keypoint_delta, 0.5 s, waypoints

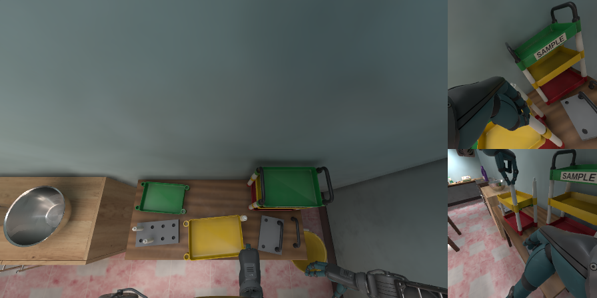R 381 864 -238, -36 78 -50, -71 11 69, 96, tips 15 -12 123, 21 106 124, 4 106 125, -13 107 122. L 94 760 -123, 2 100 3, -1 3 -100, 1, tips 14 -39 125, 24 -55 126, 6 -56 125, -10 -43 56. Base. Head 0 69. Camera 1079, 0 93 36, 100 0 0

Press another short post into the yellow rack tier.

R500500500t500500500i500500500m500500500r500500500 L498518499499500505499500496t500488496i498508497m500505498r500500500 B500500500 E499500
